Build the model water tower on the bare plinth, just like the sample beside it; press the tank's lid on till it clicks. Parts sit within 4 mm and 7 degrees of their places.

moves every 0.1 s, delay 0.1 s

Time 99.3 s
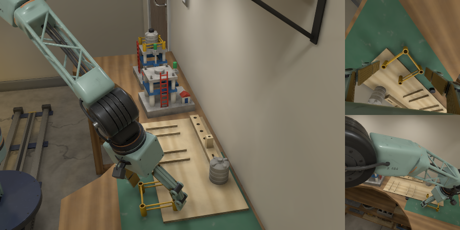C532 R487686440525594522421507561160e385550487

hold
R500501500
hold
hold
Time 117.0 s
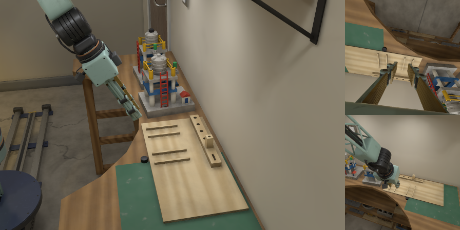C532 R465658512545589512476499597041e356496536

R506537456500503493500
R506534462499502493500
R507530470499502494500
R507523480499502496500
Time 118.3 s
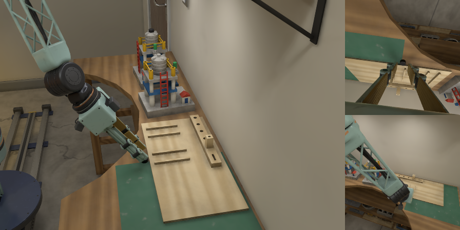C532 R470682486556582511481500598041e369514513

R508510501
R508511501
R504507501500500500472
hold
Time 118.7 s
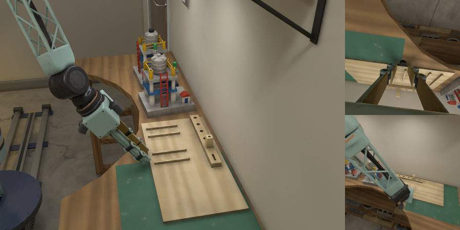C532 R473686487556582511481500598041e372517513

hold
hold
hold
hold
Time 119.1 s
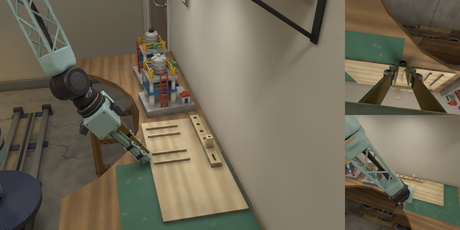C532 R473686487556582511481500598024e373517512

R500499500
R500492501
R501483503
R502472514500498501500
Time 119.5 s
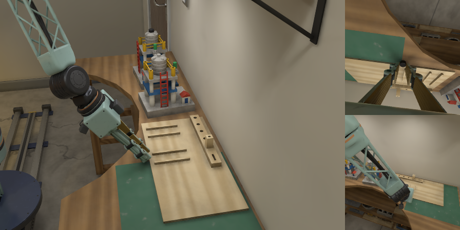C532 R473685487556582511481500598024e372516513

R504465528500496502500
R506463543499494503500
R508467553499493503500
R510468558500490502500
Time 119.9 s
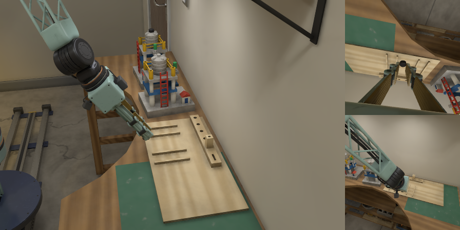C532 R475669501554583513475501597024e367507524

R509466559501487500500
R508464557503485498500
R508462556504484497500
R508461556504483497500
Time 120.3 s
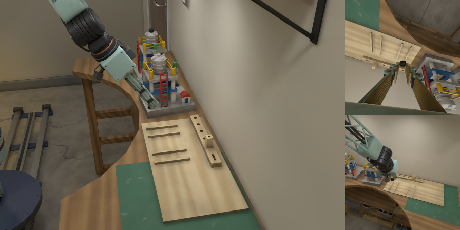C532 R478656523551584520461502592024e362498539

R509461555504483497500
R508461556504484498500
R507462557503485498500
R505464557502487499500
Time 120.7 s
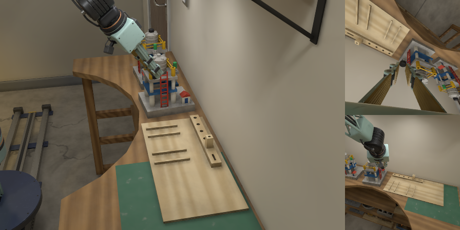C532 R482637551546581535438501579024e357493548

R505467556502490500500
R504475549501492501500
R504487540501494501500
R502498526501496501500
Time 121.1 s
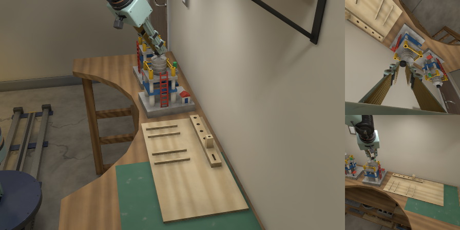C532 R483625571541582540429501571024e353489559

R501505512
R501507504
R501506501
R500503500
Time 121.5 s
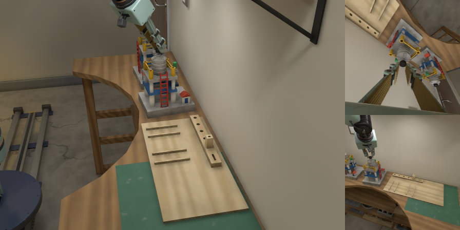C532 R484626579539582542427500568024e355490561

R500502500
hold
hold
hold
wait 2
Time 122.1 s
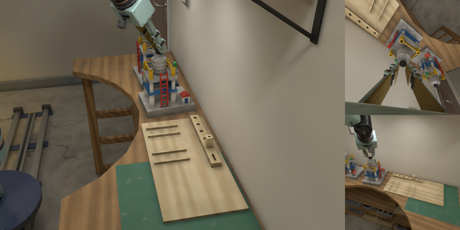C532 R484627579539582542427500568024e355490561

R500502500500499500500
R500503500
R500505500
R500506500
R500506500
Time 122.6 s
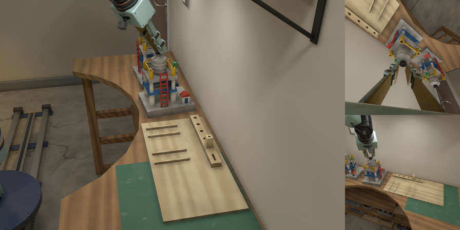C532 R484628579538582542426500567024e356491561

R500505500
R500505500
R500506500
R500508500
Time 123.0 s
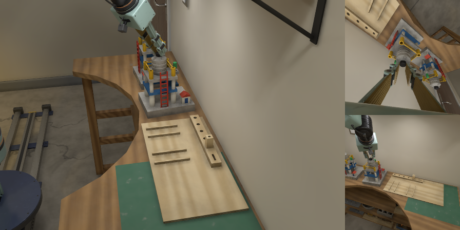C532 R484630579539582542426500568024e357491561

R500509500
R500510500
R500509501499500501500
hold
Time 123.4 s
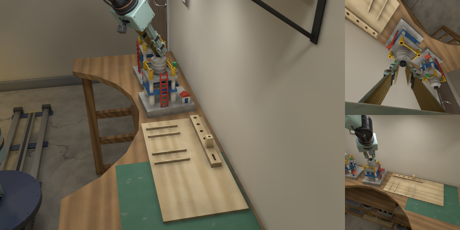C532 R484630579539581543426500568024e357492560

hold
R500505500
R500502500499500501510
R500501501
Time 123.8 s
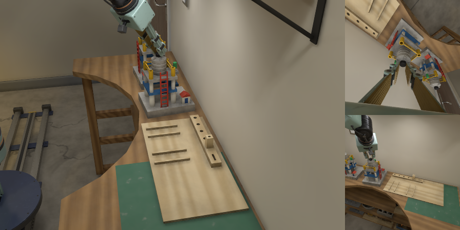C532 R484630579539582543426500568024e357491560

hold
hold
R500498499
R497494497
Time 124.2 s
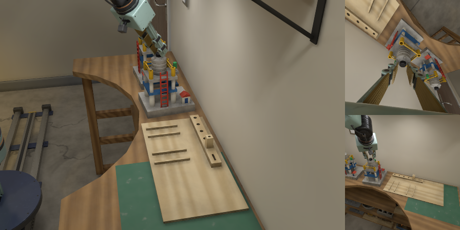C532 R484630579539582542426500568034e357492561

R493487493
R486477489
R478471486
R467470487
